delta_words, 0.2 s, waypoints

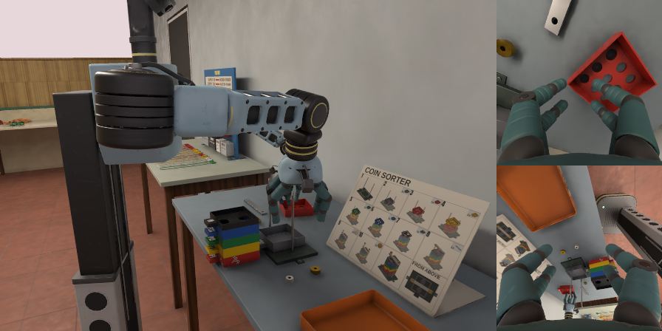R 95 275 687, -1 97 26, -100 0 -4, 75, tips 19 -46 131, 19 45 131, -19 46 131, -19 -45 131. L 154 495 1360, 0 100 0, 62 0 79, 35, tips 19 26 131, 19 -26 131, -19 -26 131, -19 26 131. Base. Camera 567, -1 25 97, 100 2 0

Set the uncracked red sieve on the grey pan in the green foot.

R right 0 open 1t500499500i500500499m500500500r500500500 L left 3 down 28 near 1 open 1t500500500i500500500m500499500r500501500 B500500500
